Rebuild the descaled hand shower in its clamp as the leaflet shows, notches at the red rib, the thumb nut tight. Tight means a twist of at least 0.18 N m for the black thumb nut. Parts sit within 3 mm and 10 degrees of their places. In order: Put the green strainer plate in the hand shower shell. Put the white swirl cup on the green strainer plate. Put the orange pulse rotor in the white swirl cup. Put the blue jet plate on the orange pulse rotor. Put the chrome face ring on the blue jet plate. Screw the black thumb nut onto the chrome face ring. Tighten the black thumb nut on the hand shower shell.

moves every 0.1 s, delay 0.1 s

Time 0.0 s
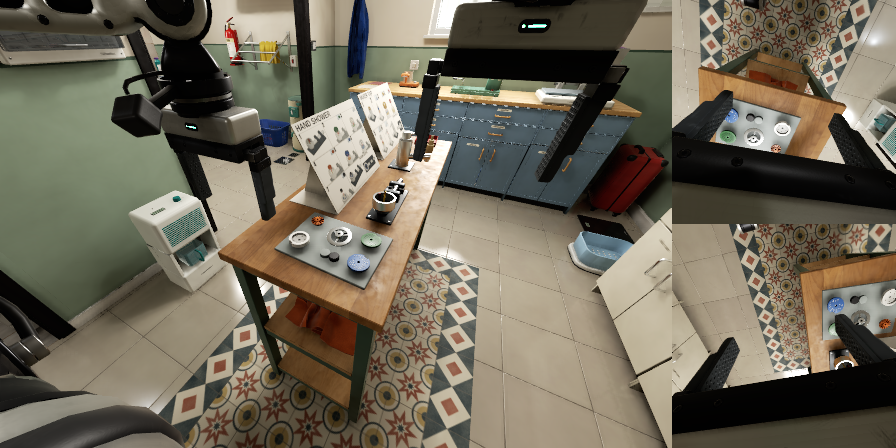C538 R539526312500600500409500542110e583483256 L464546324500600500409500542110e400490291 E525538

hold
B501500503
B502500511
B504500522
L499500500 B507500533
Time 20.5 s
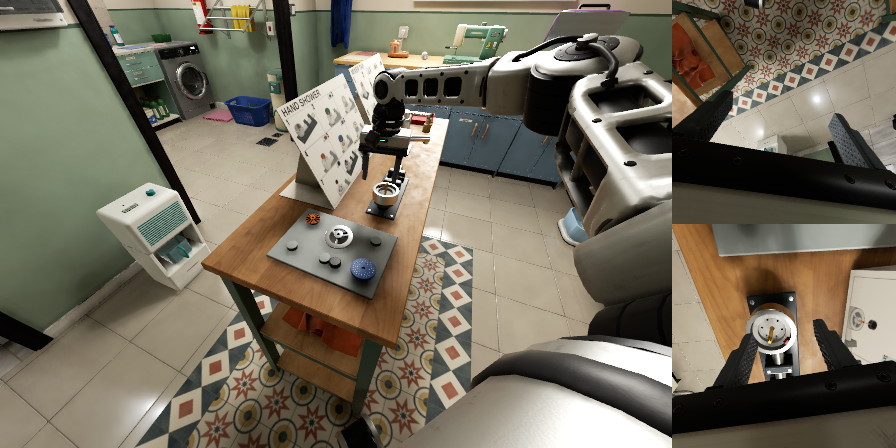C543 R527584386500600500404500527060e570516329 L404544260500600500411500455110e390489189 E473543

R441505481500500500496e466497506
R442506480e463497505
R443509481500500500497e461503504
R449520483e463511503
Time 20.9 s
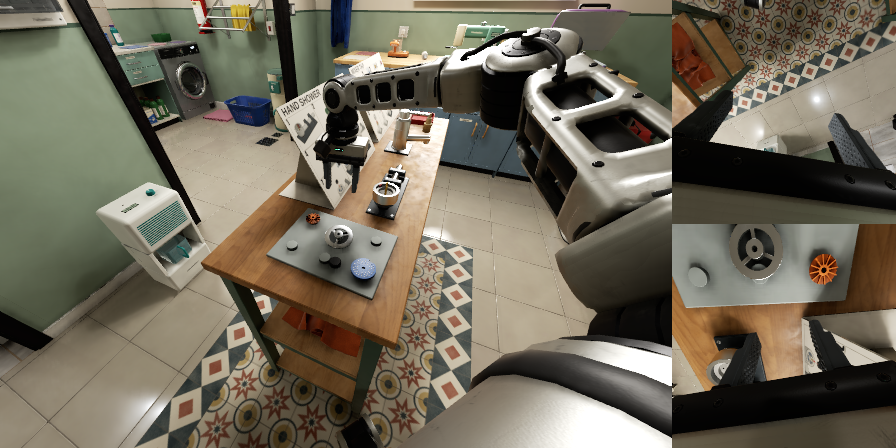C543 R502586378500600500404500527053e556515331 L404544260500600500411500455110e391489189 E473543

R459530487e467517502
R474531491e477517501
R486525495500500501500e487512500
R495514498
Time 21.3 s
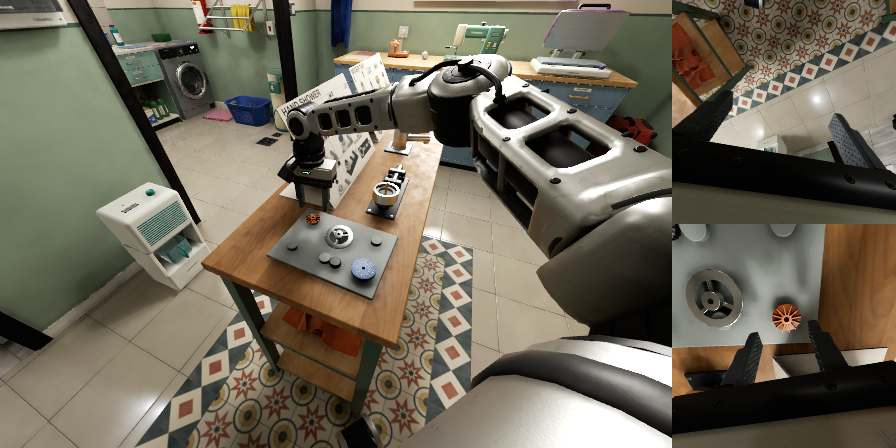C543 R486598373501600500404501527053e542521332 L404544260500600500411500455110e391488189 E473543

hold
hold
hold
R500508501
R501516501
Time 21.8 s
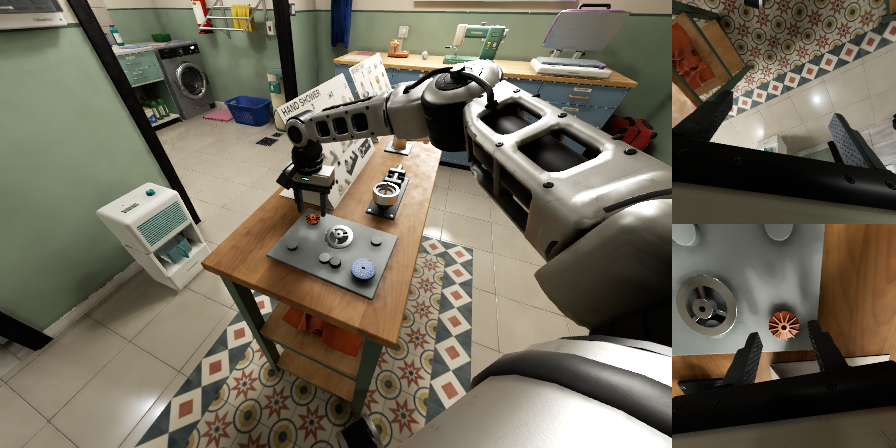C543 R486600373500600500404500527053e541523332 L404544260500600500411500455110e390488189 E473543

R501516500
R500509500
R499504500
R500502500500500500479
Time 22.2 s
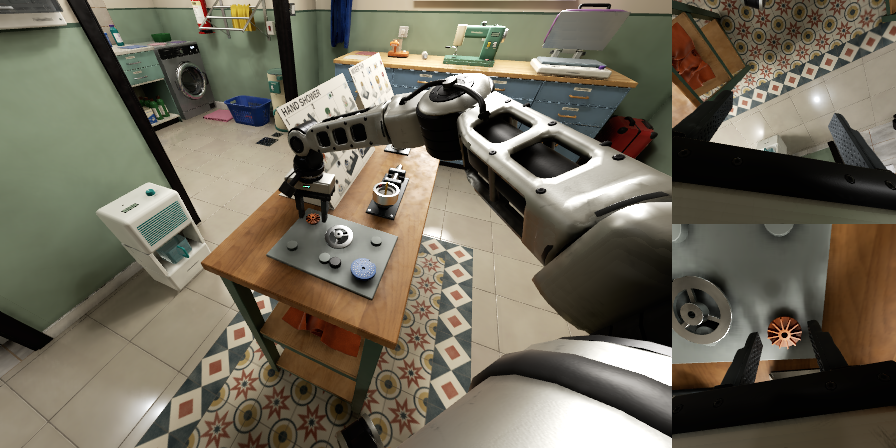C543 R486606373500600500404500527053e540526332 L404544260500600500411500455110e390489189 E473543

hold
hold
hold
R500497500
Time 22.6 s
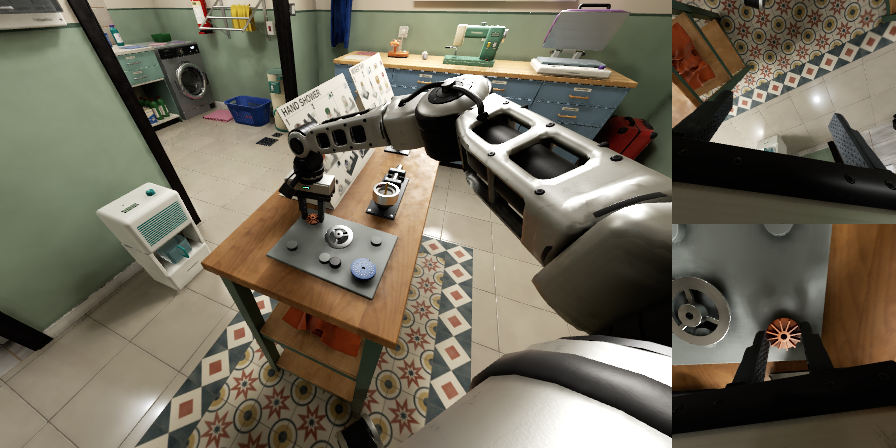C543 R486606373500600500404500527037e540526332 L404544260500600500411500455110e390489189 E473543

R501481500500501500493
R504463502500501500504
R515452505500502500500
R528453508499503500500e525473498
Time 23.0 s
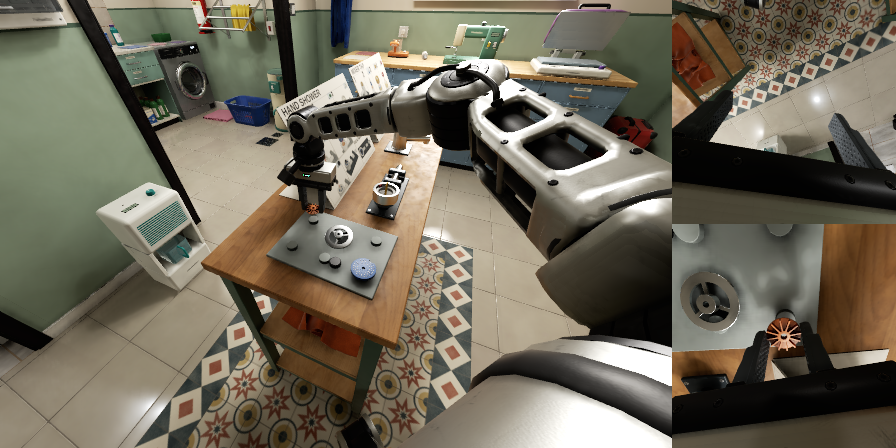C543 R487596373500600500404500528036e542522332 L404544260500600500411500455110e391489189 E473543

R543468514499504500500e532480497
R555486518500504500500
R561498520500504500500
R561502520500504499500
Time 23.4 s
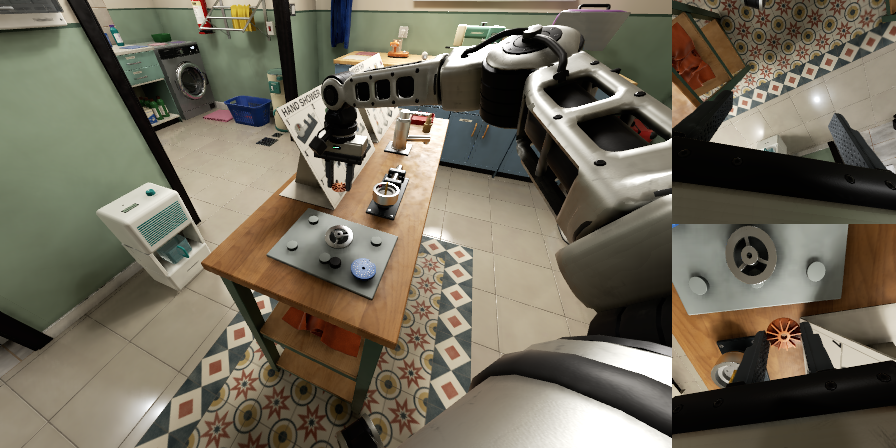C543 R507584380499600500406499533036e556515331 L404545260500600500411500455110e390489189 E473543

R559503519500504499500e529504495
R554503518500503500500e524503495
R542502514500502500500
R528502509
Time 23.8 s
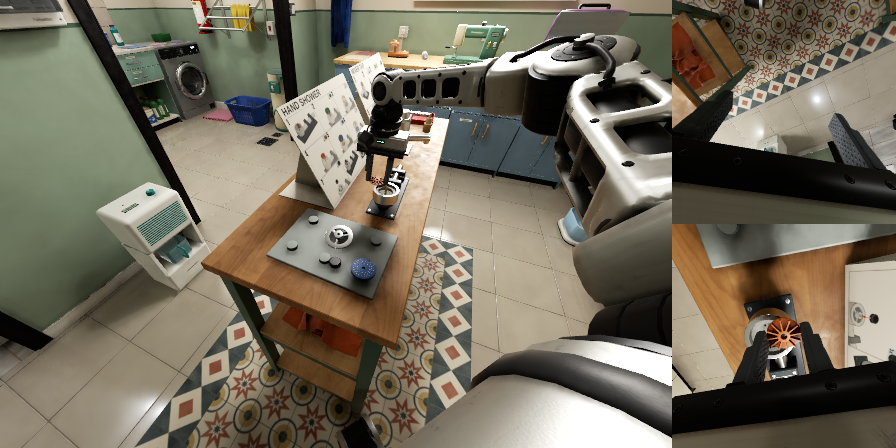C543 R531585387499600500408499538036e569516329 L404544260500600500411500455110e390489189 E473543

R514501505500501499500
hold
hold
hold
R499501500
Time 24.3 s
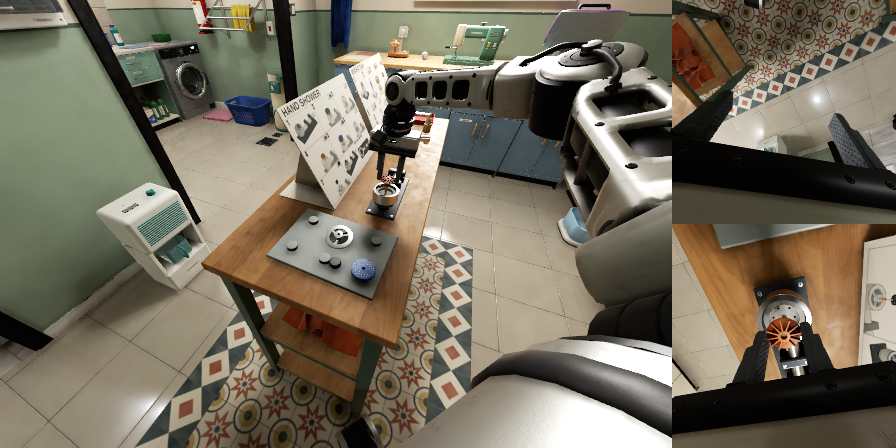C543 R536586389500600500408500539036e572518328 L404545260500600500411500455110e390489189 E473543

R499503500
R500505500
R500505500
R500505500
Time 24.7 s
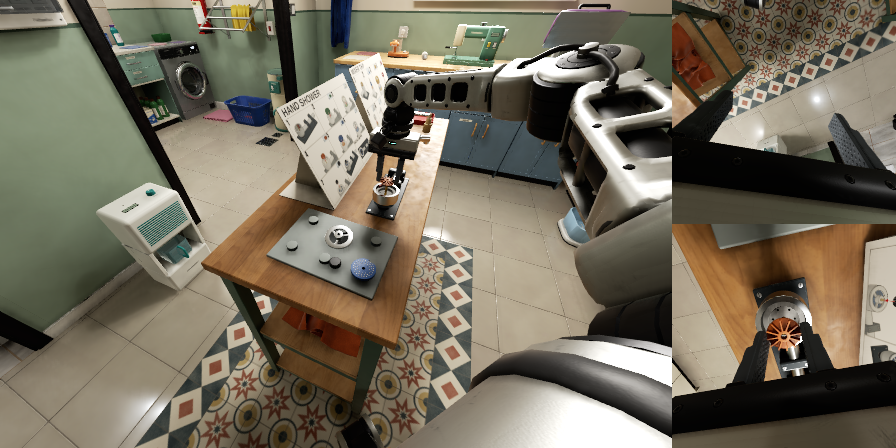C543 R536587389500600500408500539036e572518328 L404545260500600500411500455110e390489189 E473543

R500505500
R500505500
R500505500
R500506500
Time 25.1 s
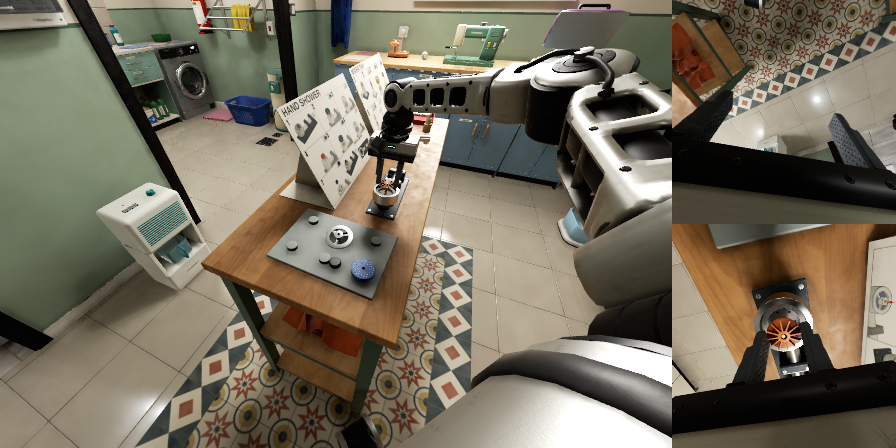C543 R536589389500600500408500539036e572519328 L404545260500600500411500455110e390489189 E473543

R500506500
R500506500
R500505500
R500504500
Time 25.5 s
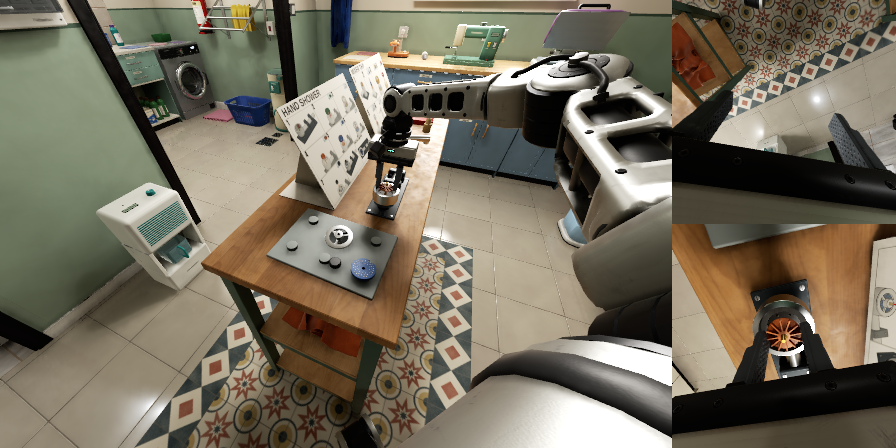C543 R536592389500600500408500539036e571520329 L404545260500600500411500455110e390489189 E473543

hold
R500501500500500500517
hold
hold
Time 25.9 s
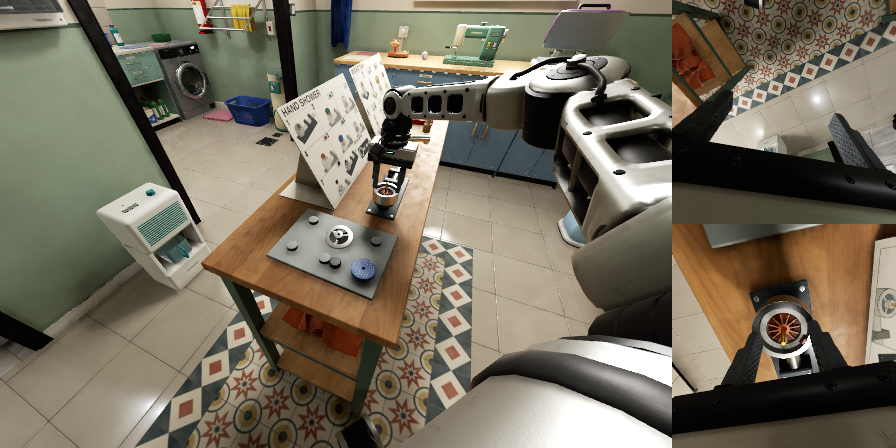C543 R536593389500600500408500539053e571521329 L404545260500600500411500455110e390489189 E473543

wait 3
R499485497
R497472490500499500504
R491475472500496500500e520481489
R485490454500493500506e525484487
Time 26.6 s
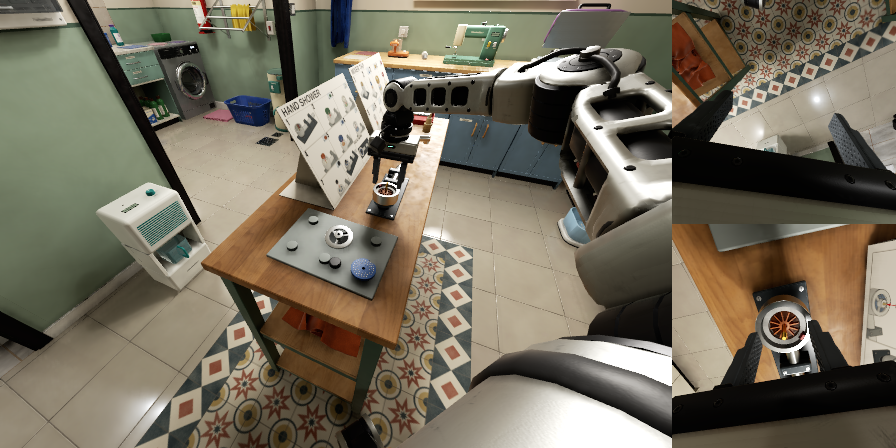C543 R535587387500600500408500539055e573518328 L404545260500600500411500455110e390489189 E473543

R482500446500492500500
R481503444500493500503
R481504444499493500500
R481505444499492500504
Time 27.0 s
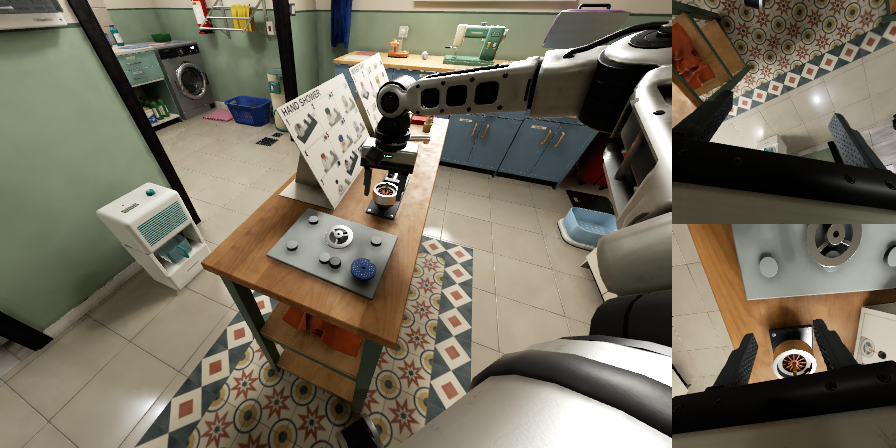C543 R528585366500600501404500529064e583513322 L404544260500600500411500455110e390488189 E473543

R482507444499492500500
R482510445499492501500
R484519452499493501500
R487528462499494500500
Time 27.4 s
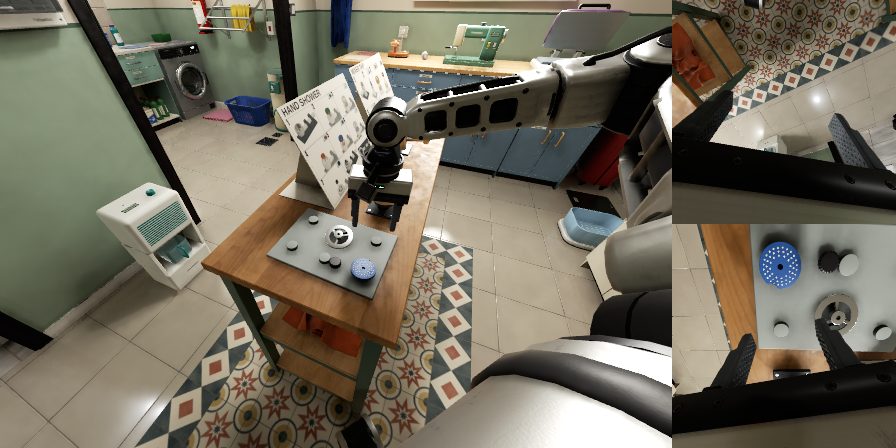C543 R521588343500600500402500517068e587514321 L404544260500600500411500455110e390489189 E473543

R492529475499496500500
R496524487500497500500e496515505
R499514495e498513503
hold
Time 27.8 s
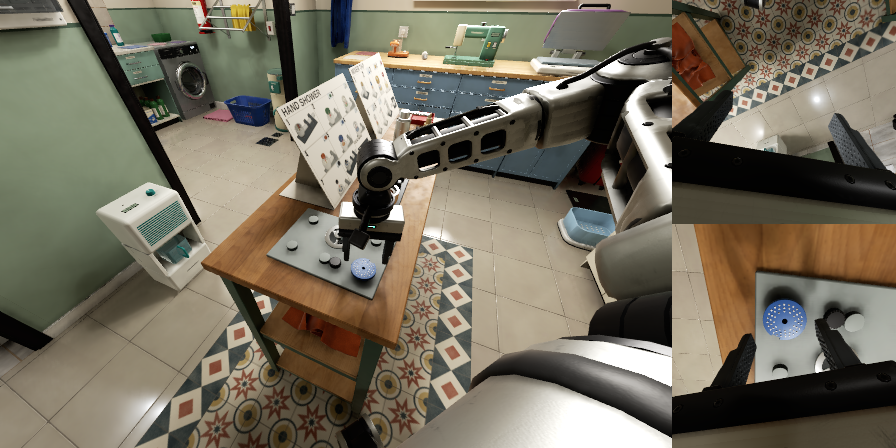C543 R517598331500600500401500511068e584518323 L404545260500600500411500455110e391489189 E473543

R500500500
hold
R500501500
R499508501500497500500
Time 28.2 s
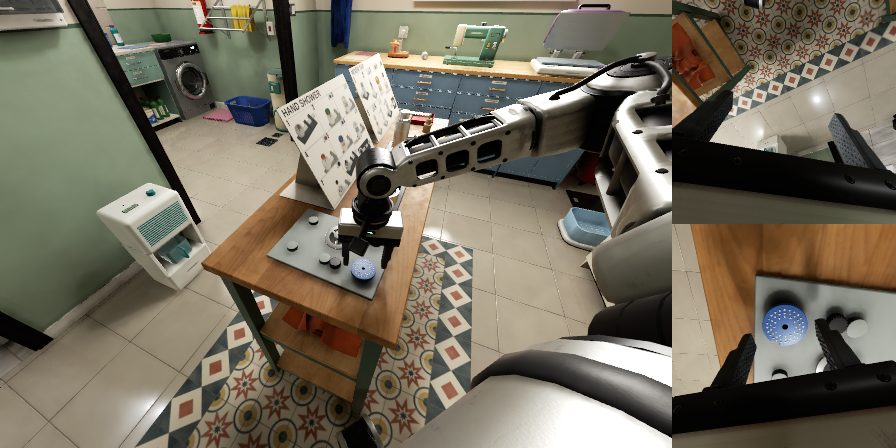C543 R517600331500600500401500510068e584520324 L404545260500600500411500455110e390489189 E473543

R499515501500495500500
R500515500
R500510500
hold
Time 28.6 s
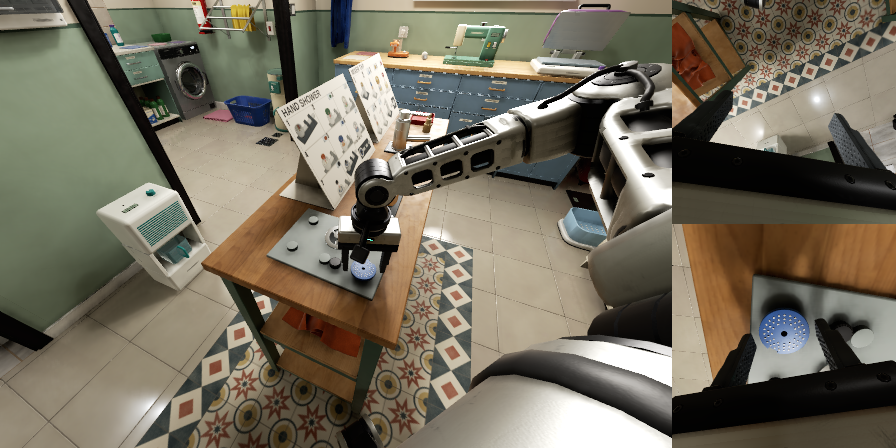C543 R516606331500600500400500506068e582522324 L404545260500600500411500455110e390489189 E473543

R500501500500500500482
R500500500
hold
hold
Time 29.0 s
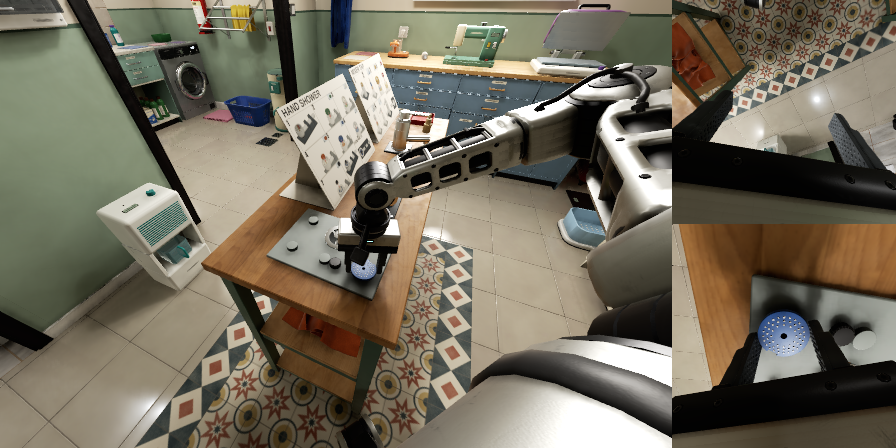C543 R516606331500600500400500506055e582522325 L404545260500600500411500455110e390489189 E473543

R500497500500499500500
R500483501500495500492
R501466504500489500500
R505455512500479500500
R508453523500470500500
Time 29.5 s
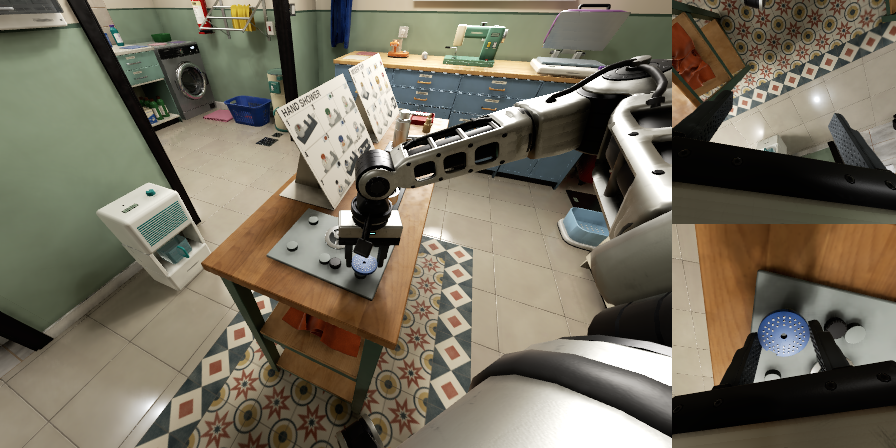C543 R516599332500600500400500498055e584520323 L404545260500600500411500455110e390489189 E473543

R513466538499467500500e508489493
R517483551500466499500
R519495557500468499500
R519500558501470500500
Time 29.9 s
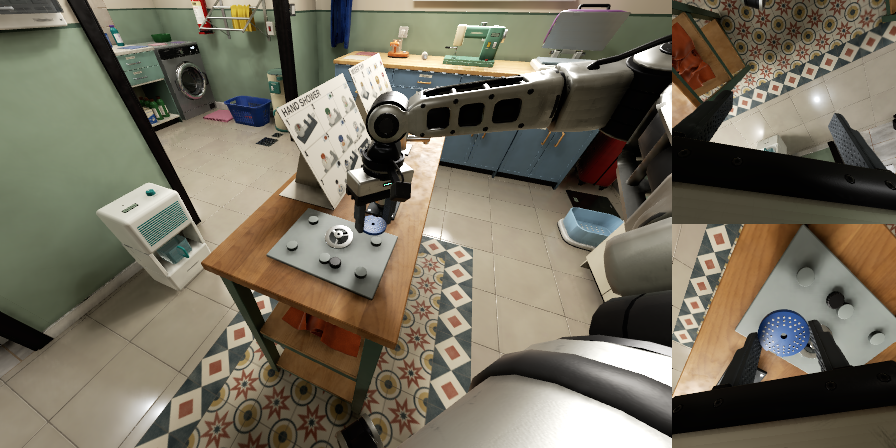C543 R522584347500600500411500454055e588515321 L404545260500600500411500455110e390489189 E473543

R520503559501471500500
R520504559501471500500
R518504556501472500500
R516504550501475499500
